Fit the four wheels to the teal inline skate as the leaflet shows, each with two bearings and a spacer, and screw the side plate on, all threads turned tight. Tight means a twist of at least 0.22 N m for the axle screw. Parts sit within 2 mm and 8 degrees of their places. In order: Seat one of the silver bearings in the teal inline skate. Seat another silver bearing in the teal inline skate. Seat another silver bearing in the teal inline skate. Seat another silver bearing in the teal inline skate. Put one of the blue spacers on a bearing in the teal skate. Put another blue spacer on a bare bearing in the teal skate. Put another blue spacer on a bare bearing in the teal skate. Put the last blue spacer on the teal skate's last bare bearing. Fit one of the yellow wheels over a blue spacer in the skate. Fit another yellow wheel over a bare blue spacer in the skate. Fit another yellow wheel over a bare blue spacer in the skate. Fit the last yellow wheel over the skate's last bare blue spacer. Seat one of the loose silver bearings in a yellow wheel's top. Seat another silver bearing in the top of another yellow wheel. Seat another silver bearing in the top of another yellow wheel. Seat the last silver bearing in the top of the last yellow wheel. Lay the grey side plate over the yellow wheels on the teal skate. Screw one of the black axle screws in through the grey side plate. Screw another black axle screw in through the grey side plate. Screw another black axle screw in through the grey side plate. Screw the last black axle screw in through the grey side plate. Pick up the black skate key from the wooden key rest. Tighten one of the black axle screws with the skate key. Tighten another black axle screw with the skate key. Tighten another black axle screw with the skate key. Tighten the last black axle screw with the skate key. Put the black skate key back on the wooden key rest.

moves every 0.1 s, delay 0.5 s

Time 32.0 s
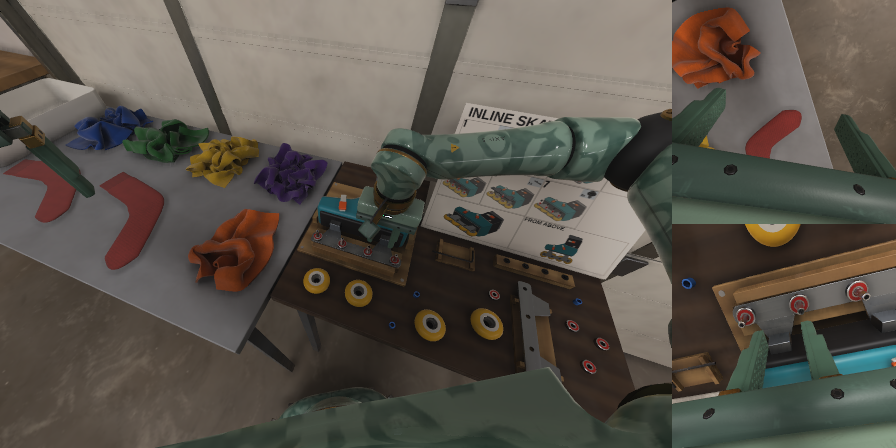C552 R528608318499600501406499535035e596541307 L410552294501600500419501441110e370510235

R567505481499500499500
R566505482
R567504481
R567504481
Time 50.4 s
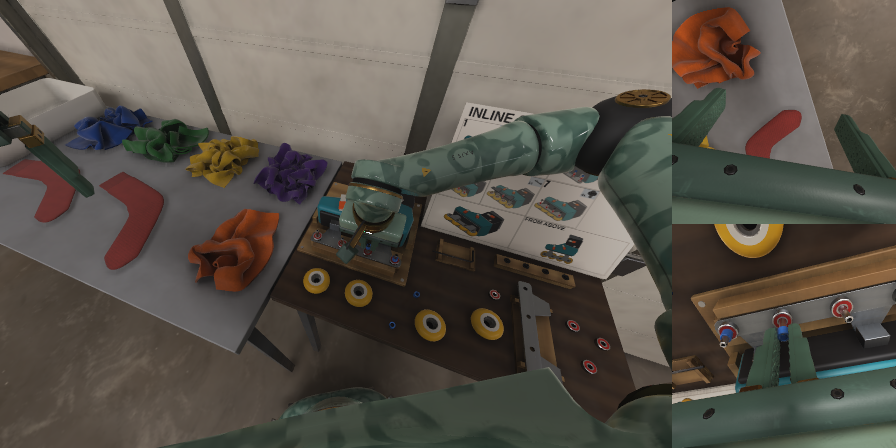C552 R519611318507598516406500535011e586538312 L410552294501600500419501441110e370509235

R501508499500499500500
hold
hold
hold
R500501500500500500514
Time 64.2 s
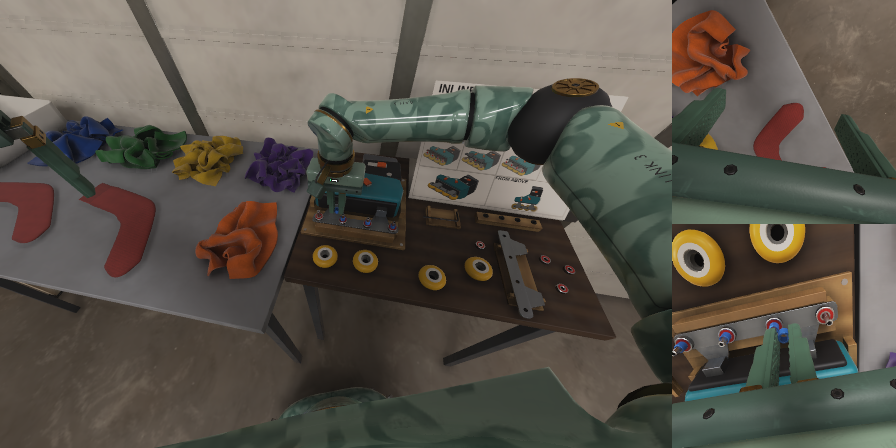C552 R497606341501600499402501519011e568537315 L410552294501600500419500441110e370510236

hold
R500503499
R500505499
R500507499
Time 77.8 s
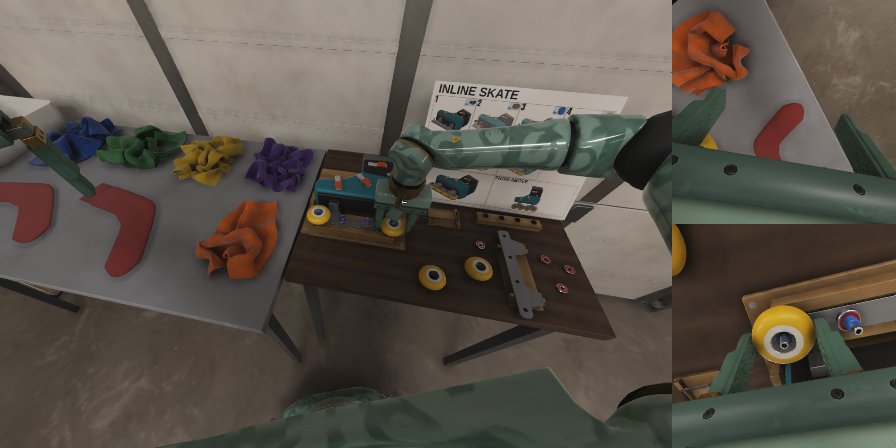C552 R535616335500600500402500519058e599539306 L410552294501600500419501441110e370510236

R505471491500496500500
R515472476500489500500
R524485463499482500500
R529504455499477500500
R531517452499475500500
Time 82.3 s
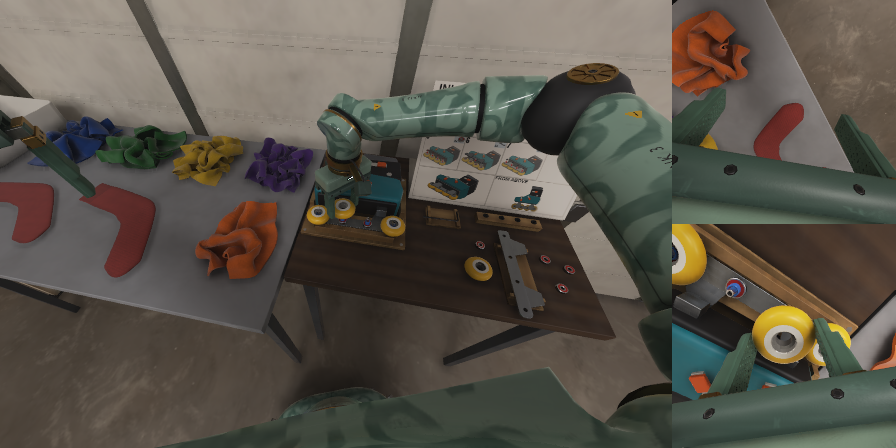C552 R504607341500600499419500442058e570533315 L410552294501600500419500441110e370510235

R500517499
R500514499
R500511499
R500509499
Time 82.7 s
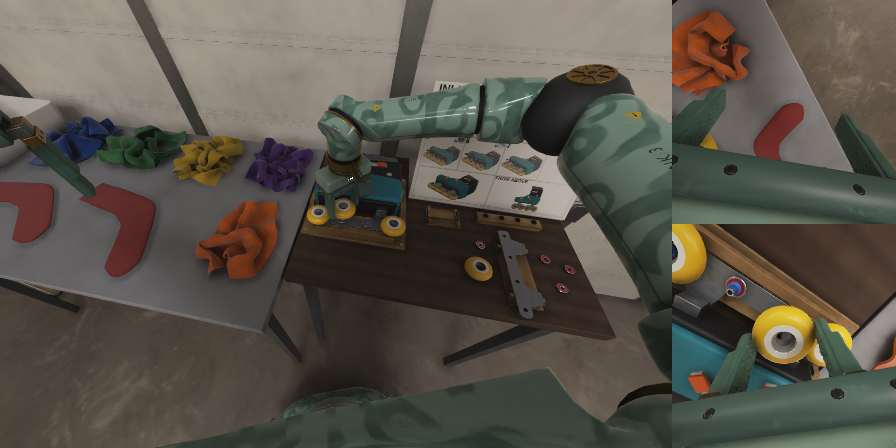C552 R504608341500600500419500442058e570533315 L410552294501600500419501441110e370510236

R501505500
hold
hold
R501501500500500500510
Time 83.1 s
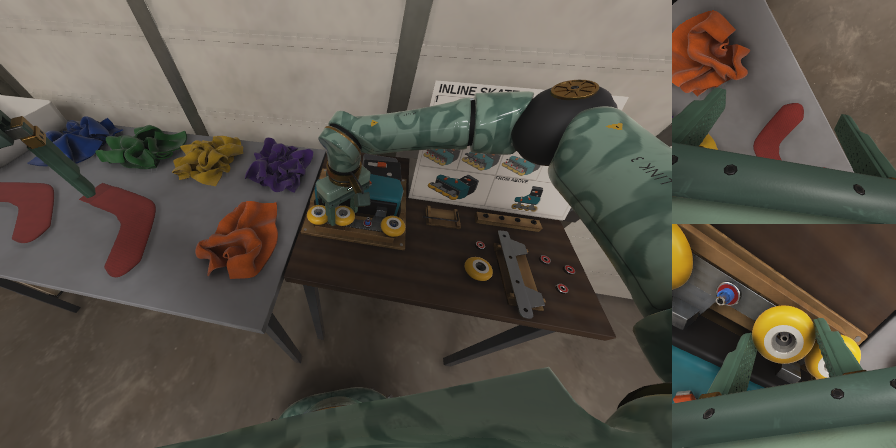C552 R504615341500600500419500442058e569537315 L410552294501600500419501441110e370510236

hold
hold
hold
R501491499
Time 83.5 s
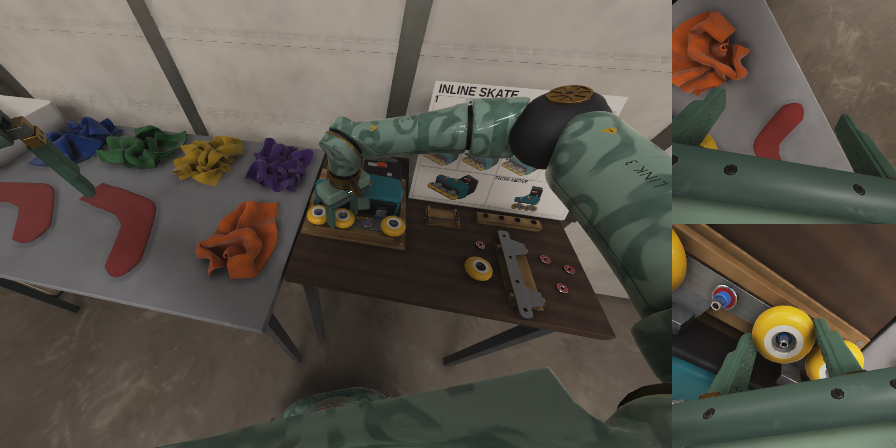C552 R504616341500600500419500442058e569538315 L410552294501600500419501441110e370510236

R502477499
R515472494500506500500
R535478485500517500500
R552490479500527500500
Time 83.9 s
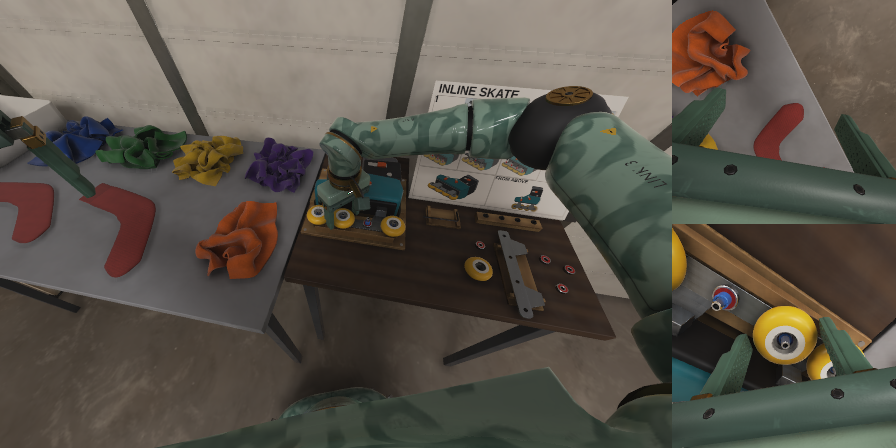C552 R505617341500600500419500442068e569539315 L410552294501600500419501441110e370510236

R559500477500532500500
R560506475499536500500
R560507475499540500500
R561508475500542500500
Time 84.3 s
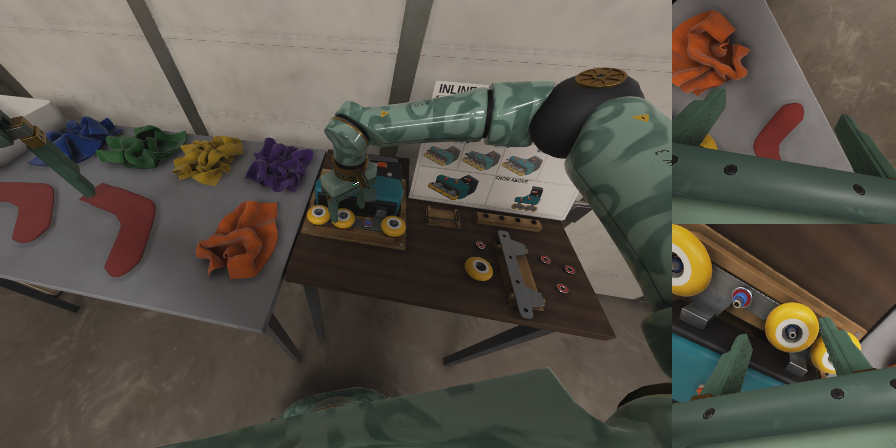C552 R509608340500600500415500447068e573534315 L410552294501600500419501441110e370510236

R561508475500541500500
R561508475499540500500
R561508475499540500500
R561508475500537500500
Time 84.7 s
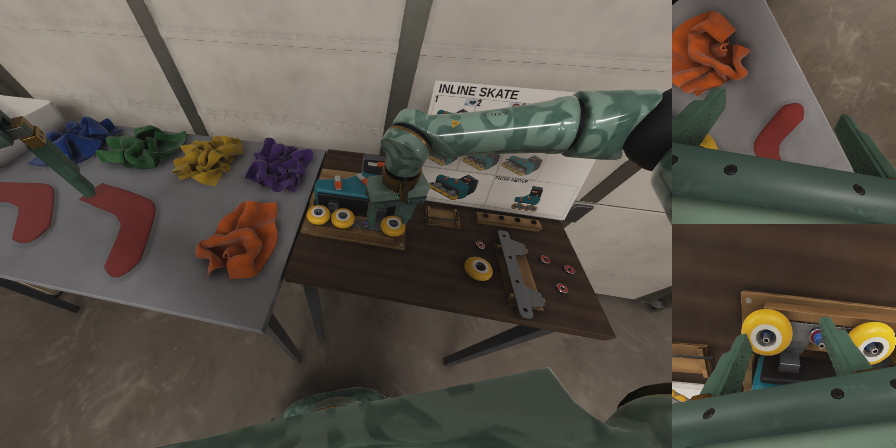C552 R533608330500600500400500493068e596533307 L410552294501600500419501441110e370510236

R559507475500532500500
R549509479499525499500
R533514486499516499500
R517514493500507499500
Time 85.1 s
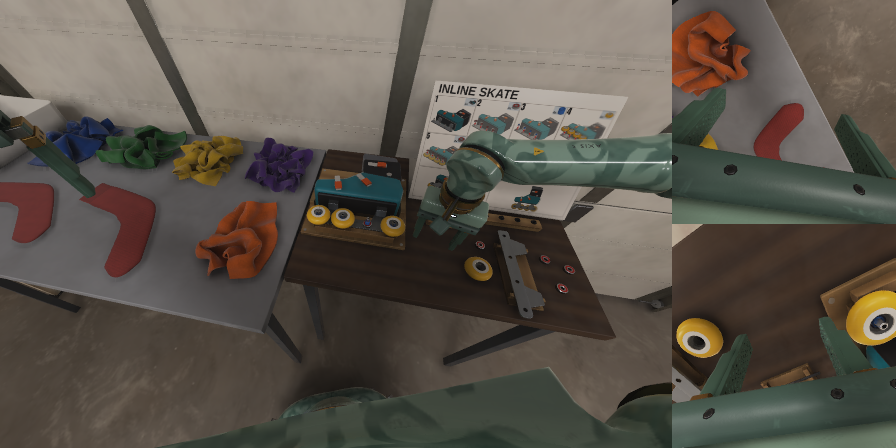C552 R559611321500600500413499550068e619536290 L410552294501600500419501441110e370510236

R507507498
hold
hold
hold
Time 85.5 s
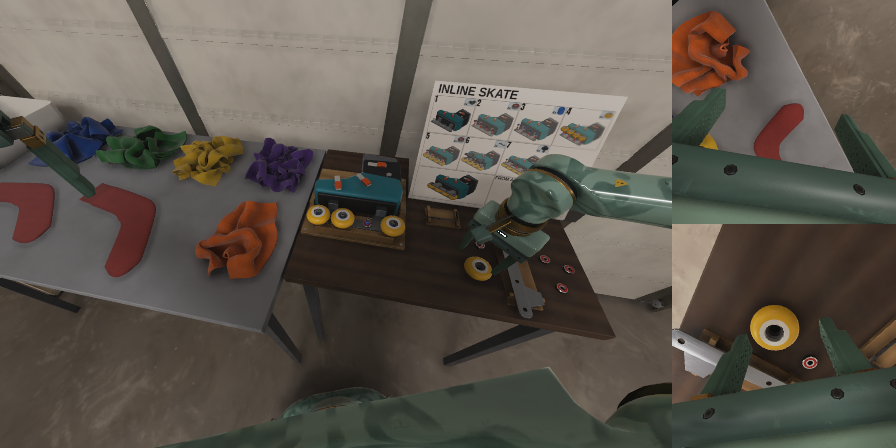C552 R581615312500600500442499581068e633538268 L410552294501600500419501441110e369510236

R499507501
R499515502
R500517501
R500515500
R500509500
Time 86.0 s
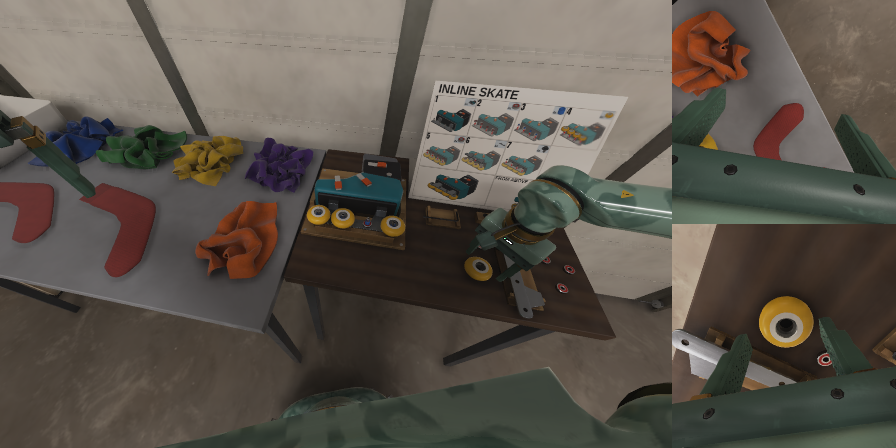C552 R584618311500600501445500583068e635538264 L410552294501600500419501441110e370510236

hold
hold
R500499499
R500499499500500500460
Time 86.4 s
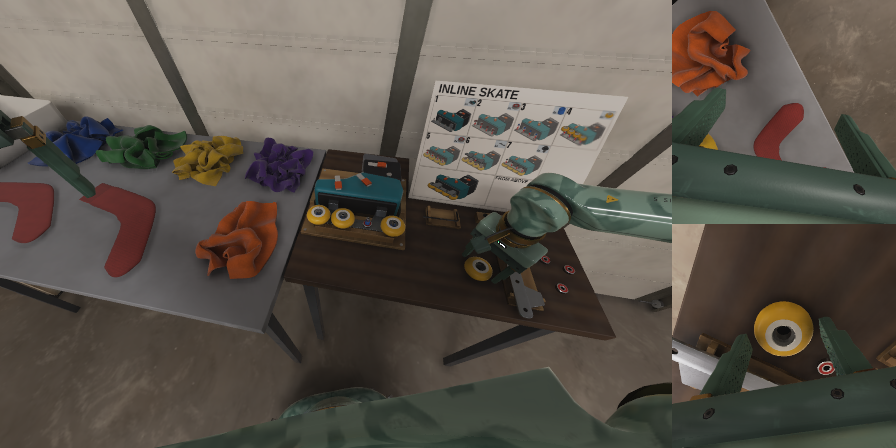C552 R583623311500600500445500583068e634539266 L410552294501600500419501441110e370510236

R500499500500500500460
R500500500500500500460
R500500500500500500490
R499498500500500500490
R492490503500500500490
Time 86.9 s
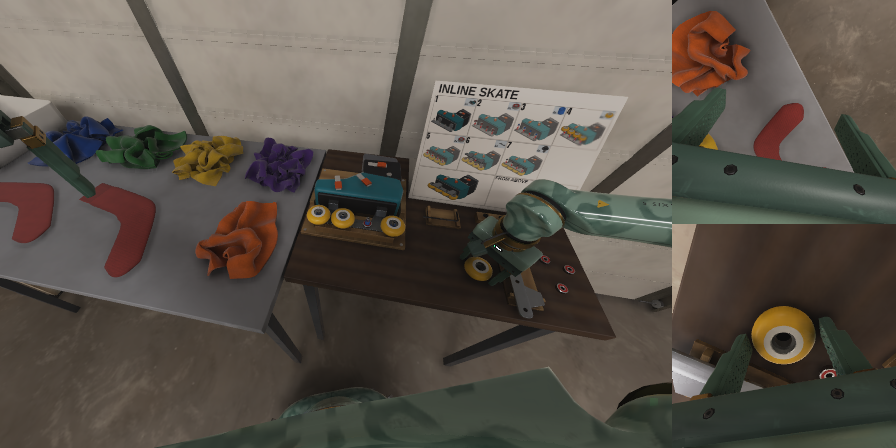C552 R583625311500600500445500583068e633540267 L410552294501600500419501441110e370510236

R481481508
R465477514
R452478520499501500500
R446479524
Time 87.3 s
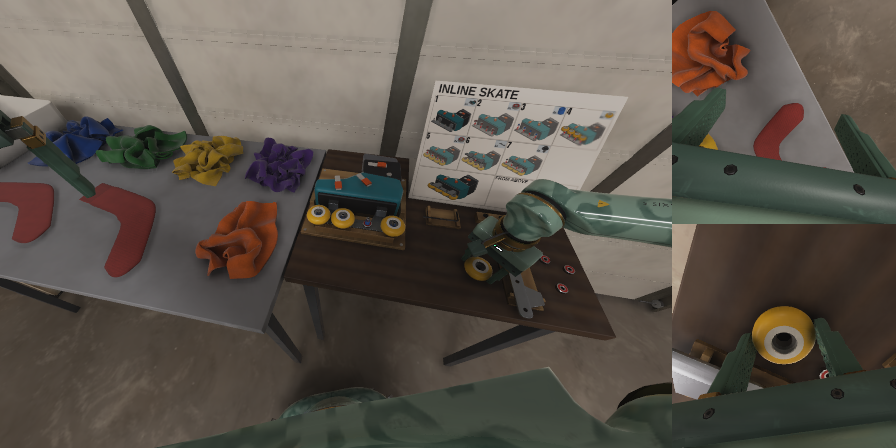C552 R583625311500600500445500583059e633540267 L410552294501600500419501441110e370510236

R444479524500501501500
R443478524501501501500
R444478523
R444479523501501500500e455490537
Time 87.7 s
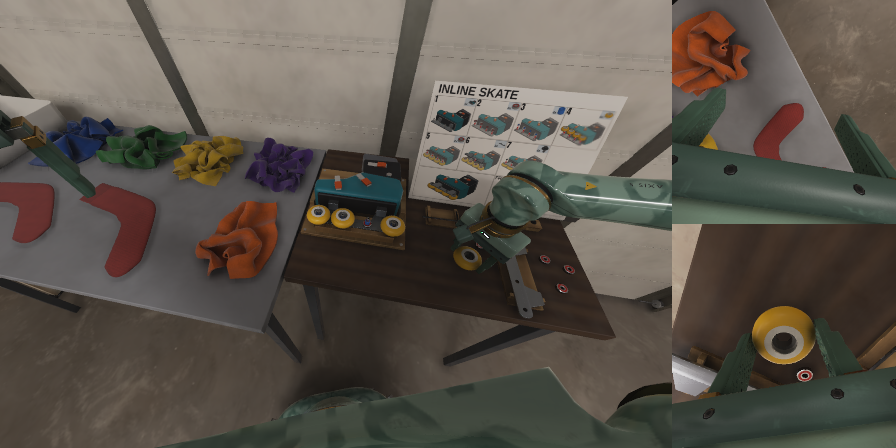C552 R573618316500600500445500583059e631539273 L410552294501600500419501441110e369510236

R445480523
R446485523500501500500
R450494521500501501500
R467509514
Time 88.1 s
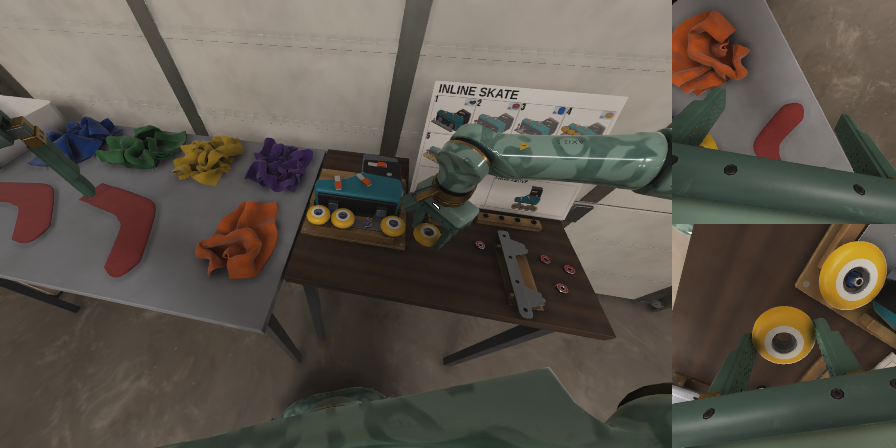C552 R549609326500600500446500584059e616539293 L410552294501600500419500441110e370510236

R487520506
R499516501
R502506500
R501501500
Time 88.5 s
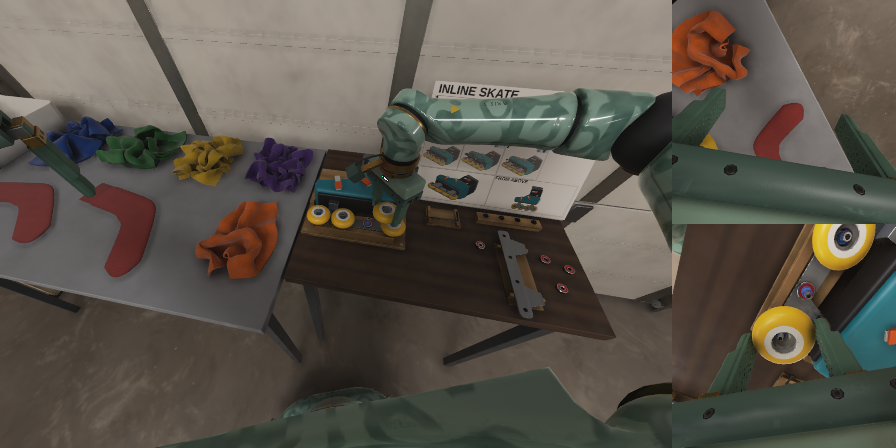C552 R526602335501600499447501585059e595535308 L410552294501600500419500441110e370510236

hold
R501501499
R501508500
R501515500
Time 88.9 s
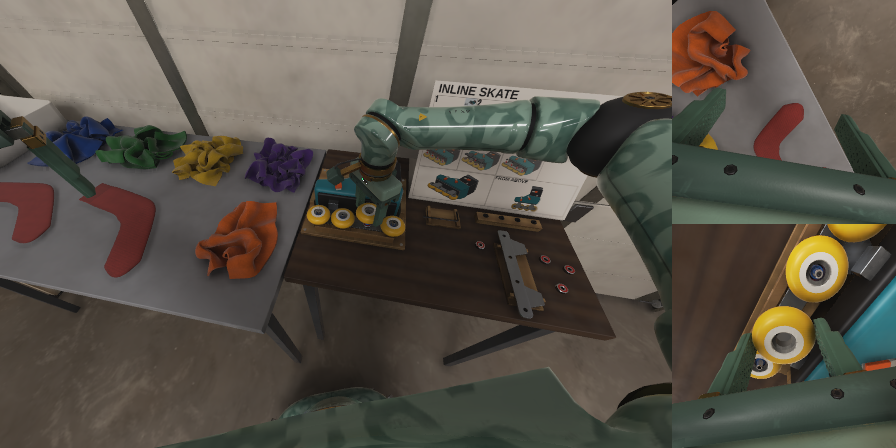C552 R519608338500600500448500585059e586538311 L410552294501600500419500441110e369510236

R501516500
R500513500
R500511500
R500509499
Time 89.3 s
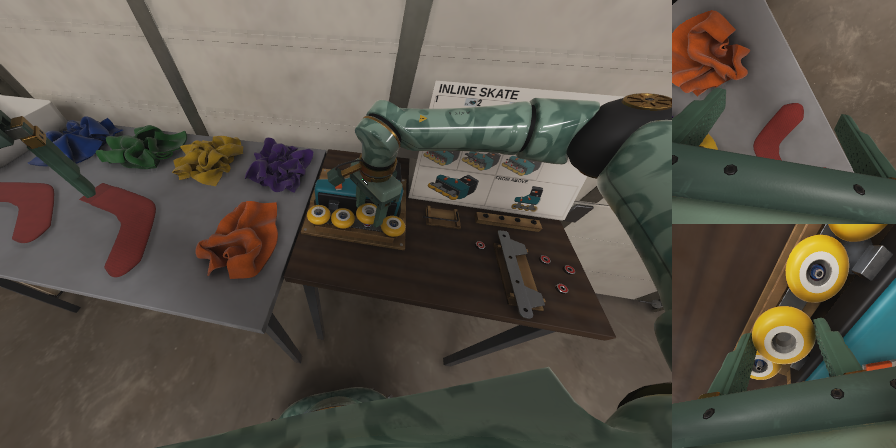C552 R520608338500600500448500585059e587539311 L410552294501600500419501441110e370510236

hold
hold
R501502500500500500510
R501502500500500500509
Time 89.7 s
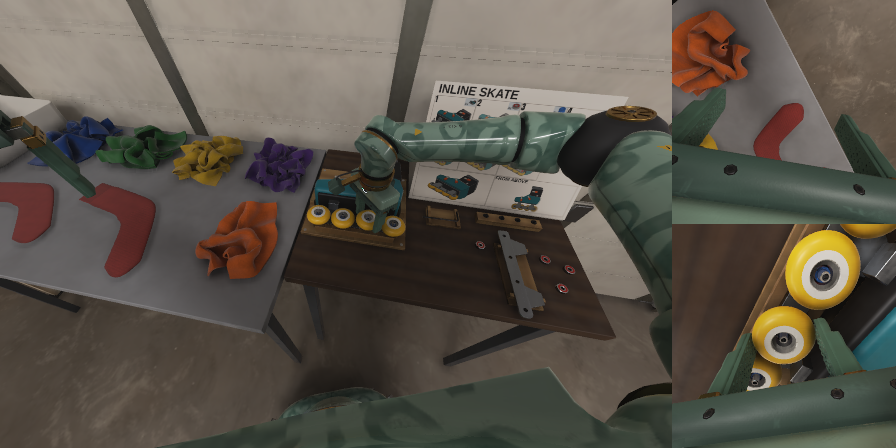C552 R520615338500600500448500585059e586542311 L410552294501600500419501441110e370510236

hold
R500499499
R500496499
R500483499
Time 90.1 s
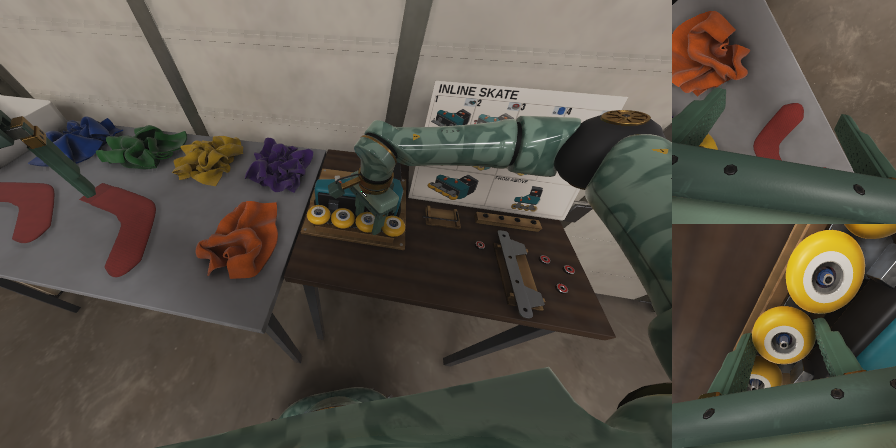C552 R520616338500600500448500585059e586543311 L410552294501600500419501441110e370510236

R501469499
R511458498500501500500
R525456496500502500500
R543475493500503500500
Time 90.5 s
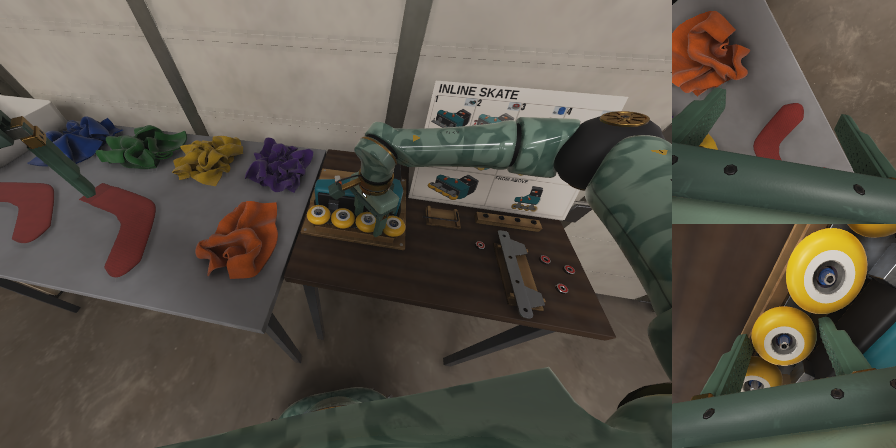C552 R520617338500600500448500585068e586544311 L410552294501600500419501441110e370510236

R557498492499503500500
R564511491499503499500
R564514491499503499500
R564514490499504499500
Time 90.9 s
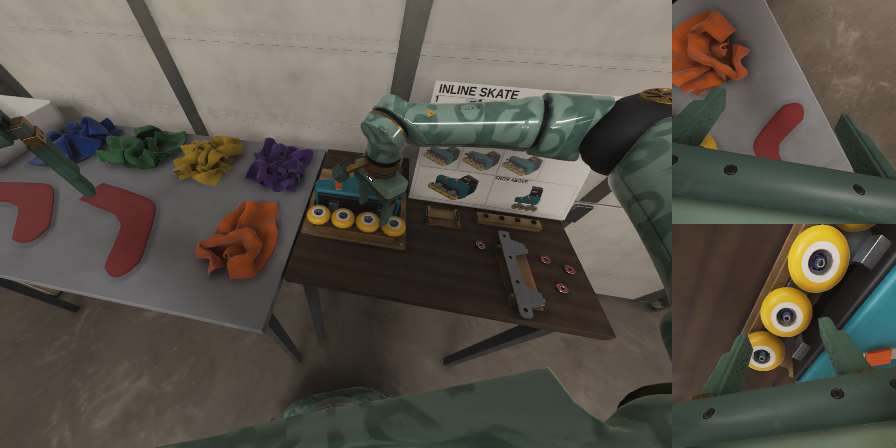C552 R523603338500600500448499586068e589537311 L410552294501600500419501441110e370510236

R564514490500504500500
R564514490500503500500
R563515491500503499500
R558520492500503499500
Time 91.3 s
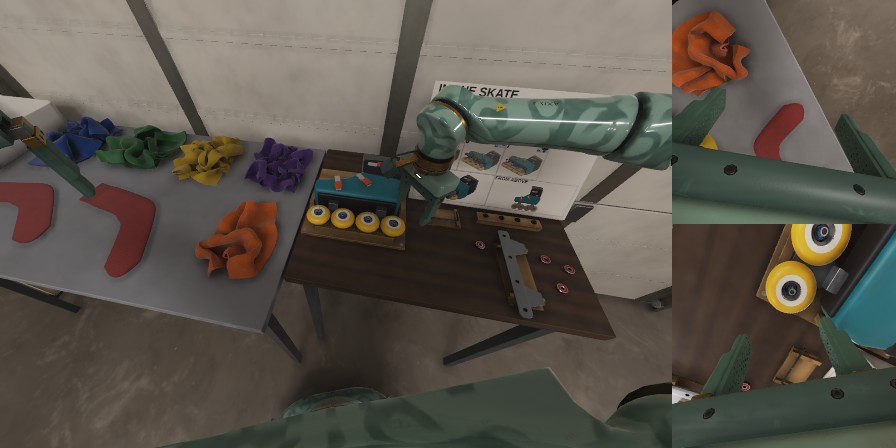C552 R546602335500600500452500588068e607534301 L410552294501600500419501441110e369510235

R551525492499503499500
R534529495
R515527498
R503517500
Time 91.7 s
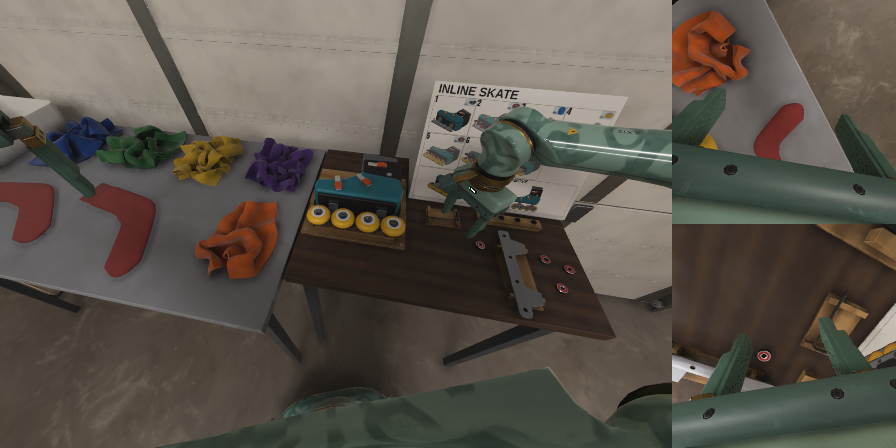C552 R574608331499600500456499590068e624536284 L410552294501600500419501441110e369510236

R500506500
hold
R500499499
R500500499501500500467
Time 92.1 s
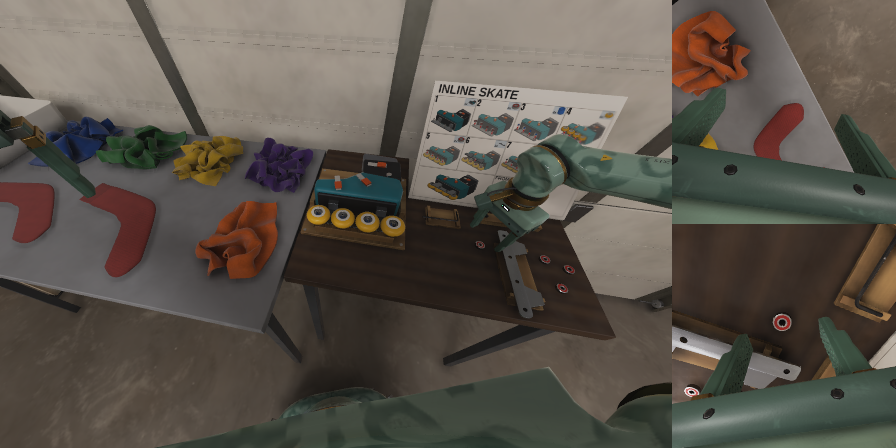C552 R591619329500600499459501591068e631538273 L410552294501600500419501441110e369510236

R499506499
R499512498
R499510499
hold
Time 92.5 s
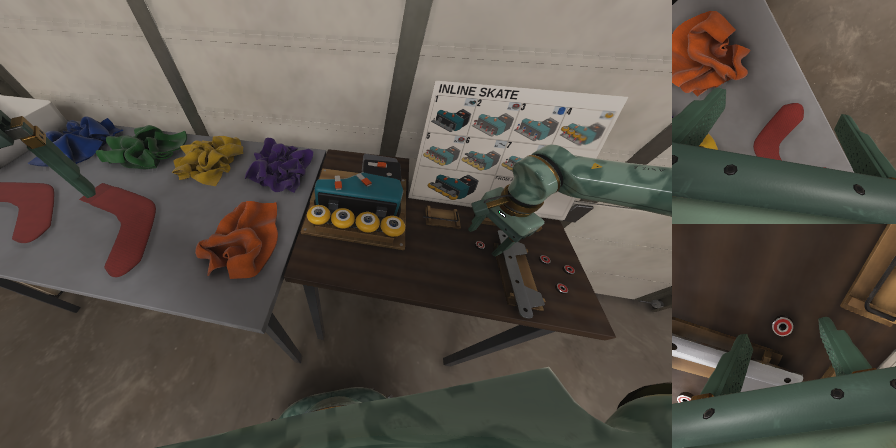C552 R592622329500600500459501591068e630540274 L410552294501600500419501441110e370510236

R500500499
hold
hold
hold
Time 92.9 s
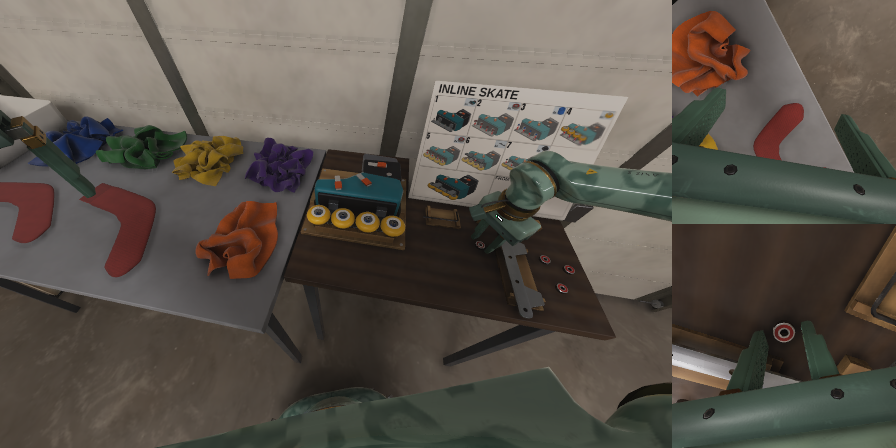C552 R591625328500600500459500591035e630540274 L410552294501600500419501441110e370510236

R500500500500500500465
hold
hold
hold
R496494500500499500500
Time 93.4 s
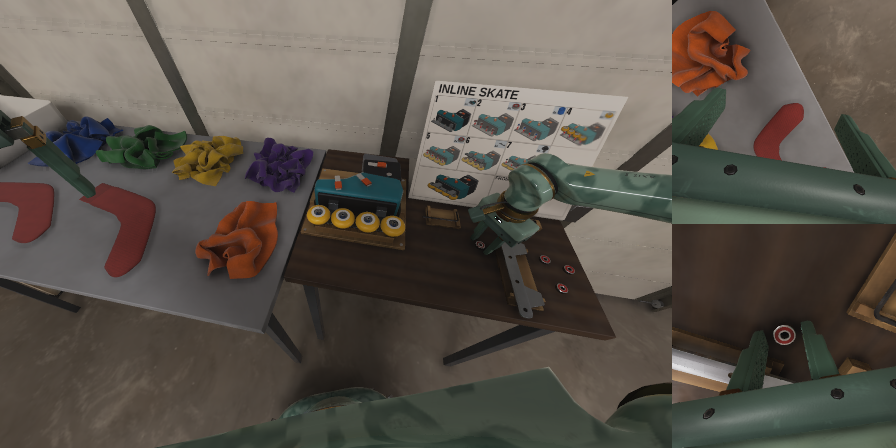C552 R591626328500600500459500591035e630541274 L410552294501600500419501441110e370510236

R488485501500497500500
R473480504500490500500
R456480506500482500500
R446481507500474500500
R442482507499469500500e474493536
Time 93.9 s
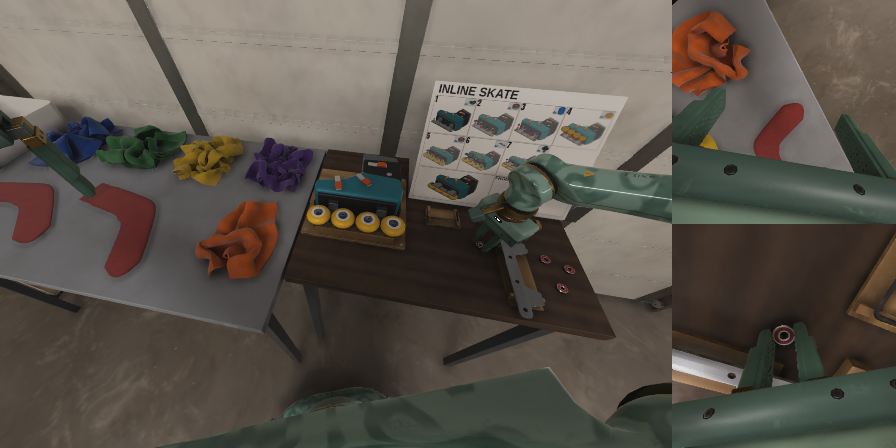C552 R591626328500600500459500591021e630541274 L410552294501600500419501441110e370510236

R441482507499467500500e470490537
R442481507500467500500e466490536
R443482507500468500500e465491533
R444483506500471501500e463491530
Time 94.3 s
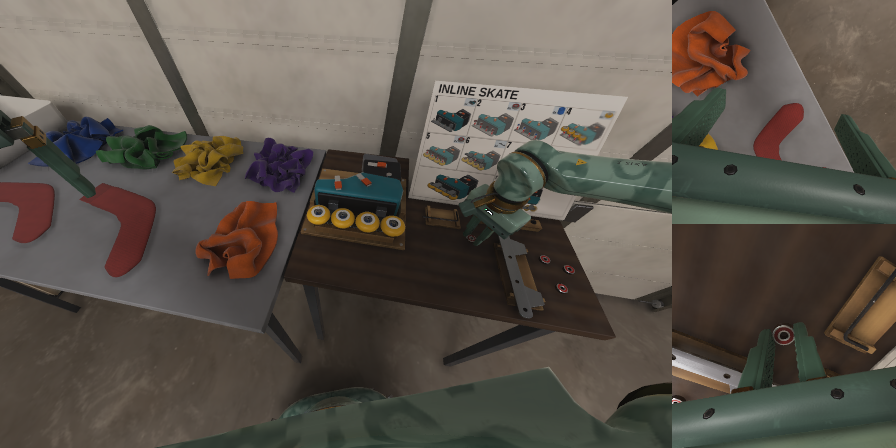C552 R581619330500600501447500585021e627540279 L410552294501600500419501441110e369510236

R454489505500479501500
R469499504500488500500
R484506502500495500500
hold
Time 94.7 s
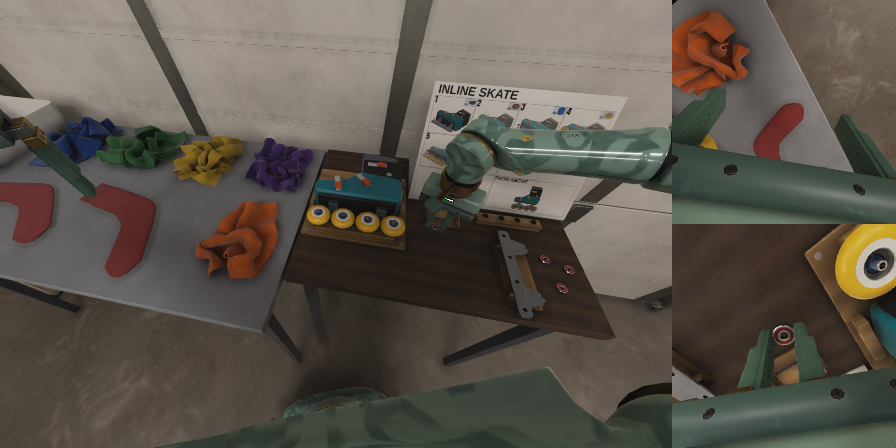C552 R556611333501600500414500551021e615536294 L410553294501600500419500441110e370510236

R499501500
hold
hold
R500501500500499500500
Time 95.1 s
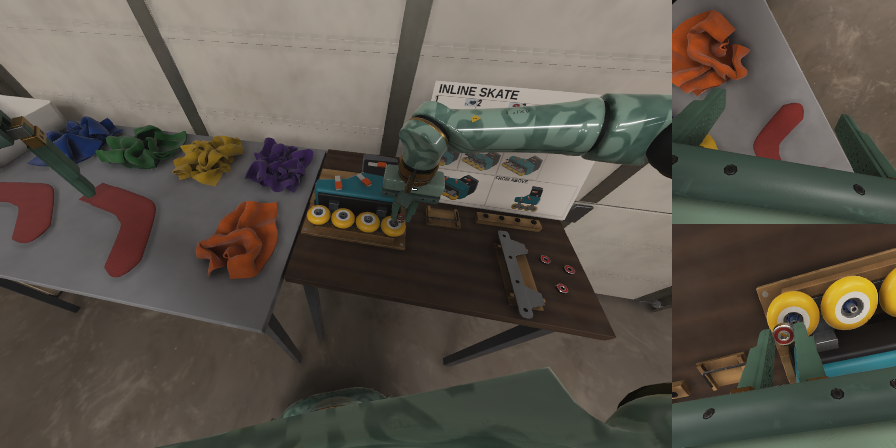C552 R537607335501600500402501521021e601534305 L410552294501600500419501441110e370510236

R500503500
R501507499
R501510499
hold
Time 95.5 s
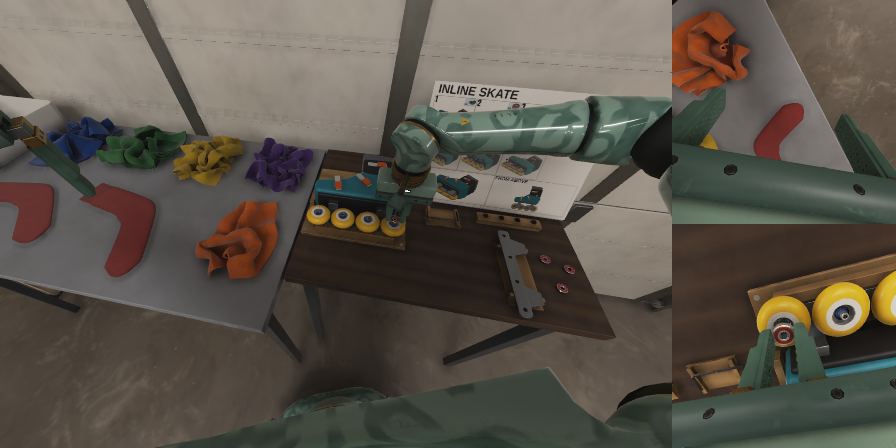C552 R535608335500600500402500520021e599535306 L410552294501600500419501441110e370510236

R500502500
hold
hold
R500500499500500500514
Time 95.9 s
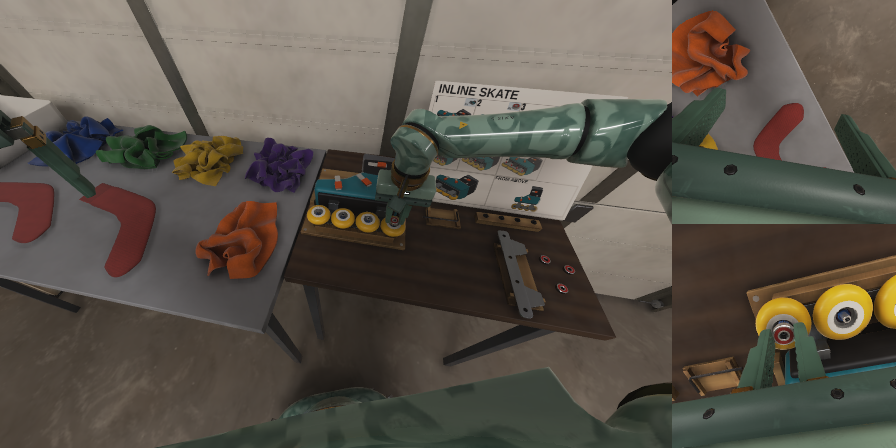C552 R535611335500600500402500519021e599535306 L410552294501600500419501441110e370510236

hold
hold
hold
R505494498
R514485494
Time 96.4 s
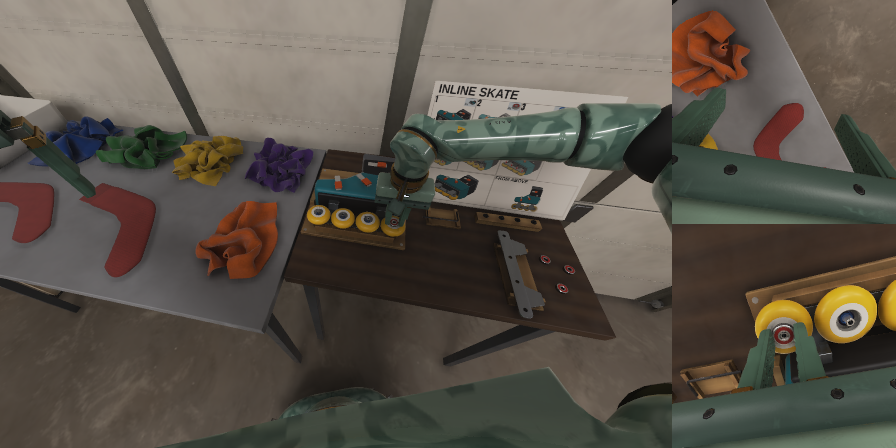C552 R535612335500600500402500519021e599536306 L410552294501600500419501441110e370510236

R530485488500501500500
R550496480
R562506475500502500500
R565509474
R565509474500502500500
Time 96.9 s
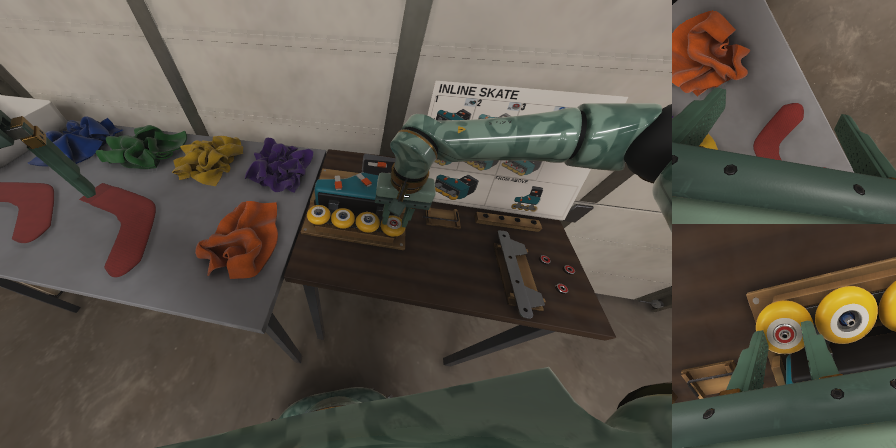C552 R536611335500600500402500519035e600536305 L410552294501600500419501441110e370510236

R566509473499502500500
R566508473499502500500
R566509473499502499500
R566509474500502499500
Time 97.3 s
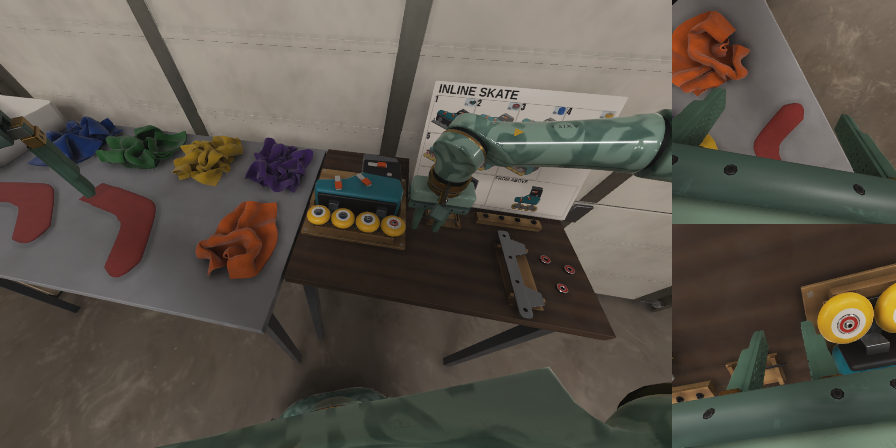C552 R554609328500600500402500521035e616534293 L410552294501600500419501441110e370510236

R567509474500502499500
R566508474500502499500e507504444
R565508474499502500500e504505451
R556511478e501504464
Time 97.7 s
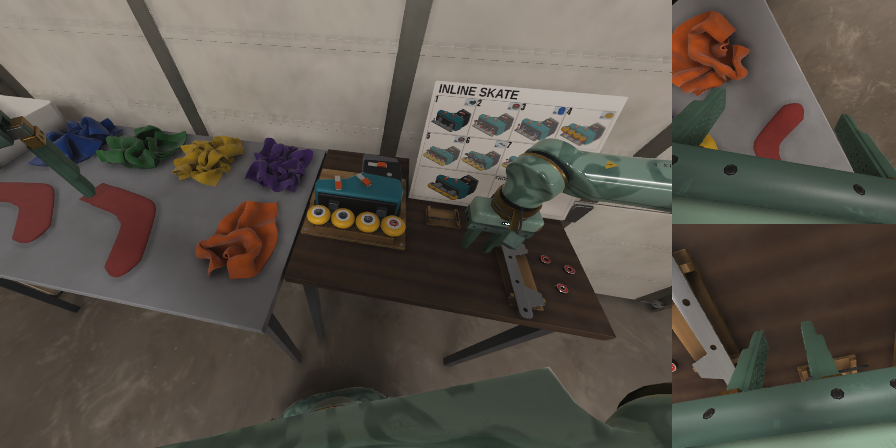C552 R582612317499600500403499523035e633536269 L410552294501600500419501441110e370510236

R540516484500501499500
R522514492
R509507497
hold
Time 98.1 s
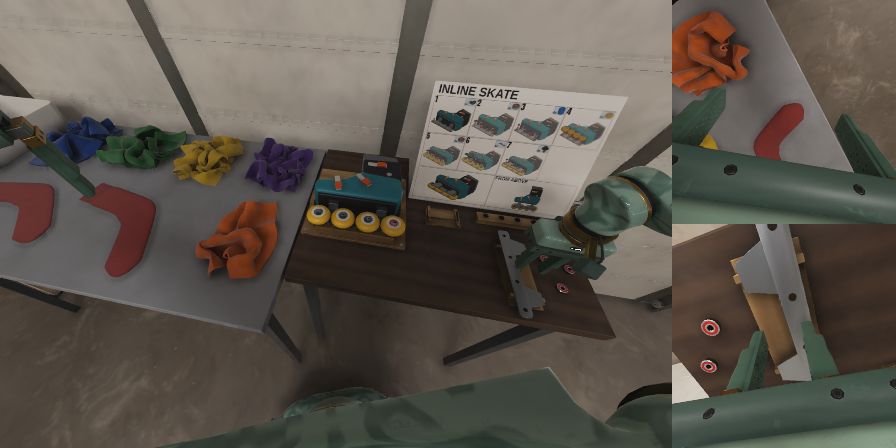C552 R609616307500600501403499526035e639538244 L410552294501600500419501441110e370510236

hold
R500507501
R500513502
R500510501
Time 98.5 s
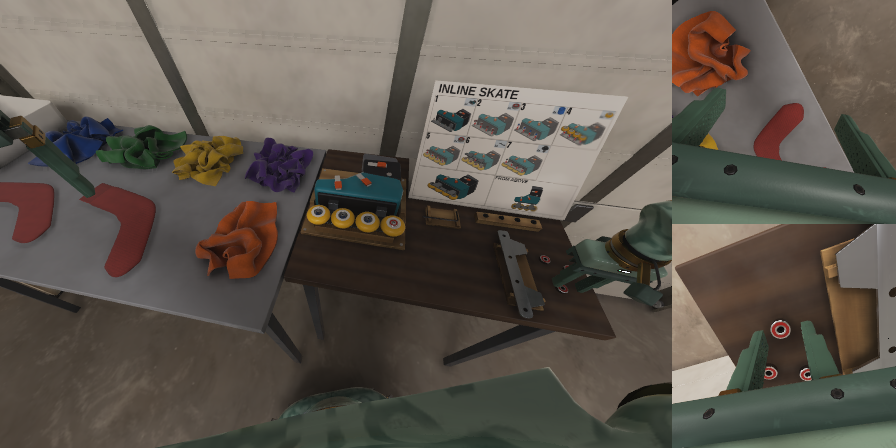C552 R627621300499600501404499527035e639539233 L410552294501600500419501441110e369510236

R500503500
hold
hold
R500500500500500500465
